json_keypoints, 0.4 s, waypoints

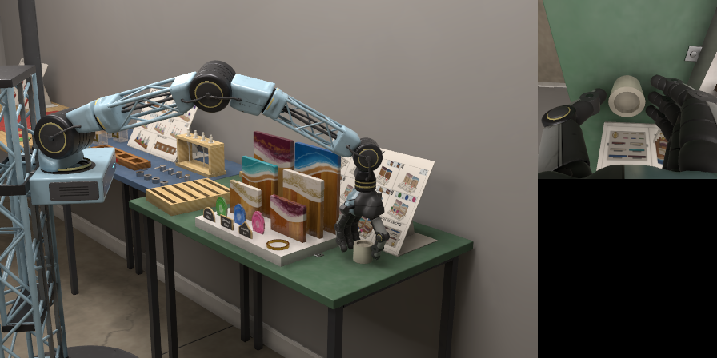R 920 -243 42, 0 0 -100, -57 82 0, 71, tips 0 -48 176, 30 46 178, 0 46 178, -30 47 178. Base. Camera 459 -2060 812, 10 95 -29, 99 -10 0
{"arm": {"points": [919.3, -243.6, 162.1, 945.4, -280.8, 42.1, 893.7, -205.7, 42.2], "thumb": [0.0, -48.2, 175.6], "index": [30.3, 46.0, 178.0], "middle": [0.0, 46.3, 177.8], "ring": [-30.3, 46.6, 177.7]}, "base": [0.0, 0.0, 0.000]}

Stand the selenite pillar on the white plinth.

{"arm": {"points": [919.2, -243.8, 162.1, 938.3, -270.9, 42.1, 900.6, -216.0, 42.2], "thumb": [0.0, -33.2, 175.6], "index": [30.3, 38.5, 179.0], "middle": [0.0, 37.3, 177.8], "ring": [-30.3, 39.6, 178.7]}}
